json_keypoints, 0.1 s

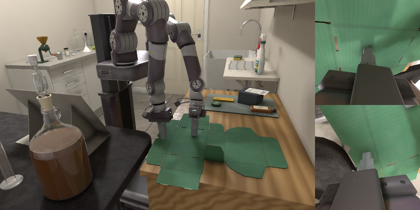R 286 -314 38, 14 -5 -99, 99 -5 14, 0. L 401 -223 16, 3 -38 -93, 5 -92 38, 0. Base. Camera 578 -1034 519, -37 84 -40, 92 38 -5
{"right": {"points": [269.1, -307.8, 156.4, 275.6, -313.3, 36.3, 295.4, -314.2, 39.1]}, "left": {"points": [397.4, -178.0, 127.2, 401.4, -232.4, 19.9, 400.3, -213.9, 12.3]}, "base": [0.0, 0.0, 0.000]}

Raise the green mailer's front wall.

{"right": {"points": [250.8, -298.1, 153.3, 258.6, -304.1, 33.3, 278.3, -303.1, 36.2]}, "left": {"points": [395.2, -177.3, 121.5, 397.8, -231.1, 13.8, 396.8, -212.5, 6.4]}, "base": [0.0, 0.1, 0.000]}
